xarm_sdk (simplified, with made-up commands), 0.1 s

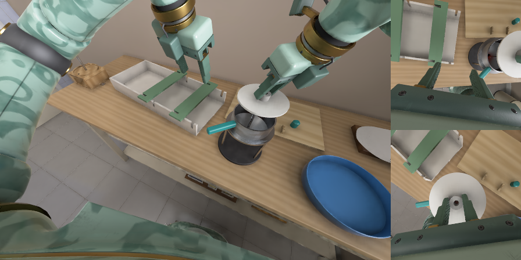R 471 -85 255, 29 21 -93, 58 -82 -1, 27. L 475 97 280, 32 -16 -94, -44 -90 0, 64. Base. Camera 162 18 458, 59 15 -79, 24 -97 0
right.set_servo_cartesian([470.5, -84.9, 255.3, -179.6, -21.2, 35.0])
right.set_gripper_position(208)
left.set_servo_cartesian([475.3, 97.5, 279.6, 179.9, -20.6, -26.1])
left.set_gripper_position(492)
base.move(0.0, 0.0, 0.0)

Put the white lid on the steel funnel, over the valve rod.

right.set_servo_cartesian([471.2, -85.0, 242.9, -179.6, -21.2, 35.0])
right.set_gripper_position(2)
left.set_servo_cartesian([475.2, 97.3, 279.4, 180.0, -20.6, -26.1])
base.move(0.1, 0.2, 0.0)
